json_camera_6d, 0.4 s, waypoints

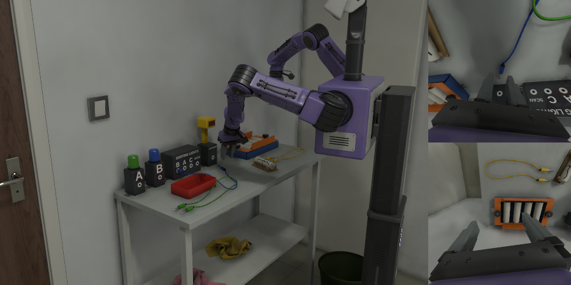R 315 -214 2082, 1 96 28, -49 25 -83, 94. L 56 56 1790, -14 83 54, -89 14 -44, 28. Camera 1479, -1 -96 -28
{"right": {"position": [0.315, -0.214, 2.082], "rotation": [0.871, 0.127, -0.475, -0.492, 0.248, -0.835], "gripper": 0.094}, "left": {"position": [0.056, 0.056, 1.790], "rotation": [0.445, 0.541, -0.714, -0.885, 0.144, -0.442], "gripper": 0.028}}

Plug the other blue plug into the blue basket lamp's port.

{"right": {"position": [0.315, -0.214, 2.083], "rotation": [0.871, 0.126, -0.474, -0.490, 0.248, -0.835], "gripper": 0.094}, "left": {"position": [0.044, 0.106, 1.816], "rotation": [0.445, 0.535, -0.718, -0.885, 0.141, -0.443], "gripper": 0.028}}
